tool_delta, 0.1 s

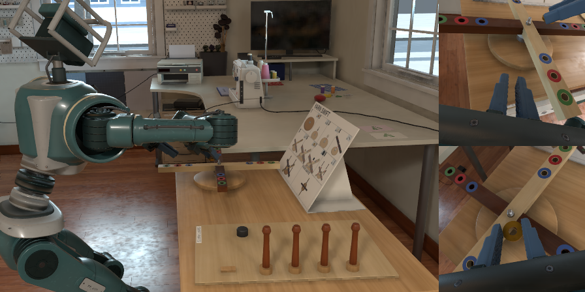R -34 511 1589, 45 71 54, 78 -2 -63, 28. L -179 537 1701, 81 52 -26, -30 -1 -95, 12. Base. Camera 625, 0 29 96, 100 1 0

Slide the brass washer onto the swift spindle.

R512498517500500500472 L500500500
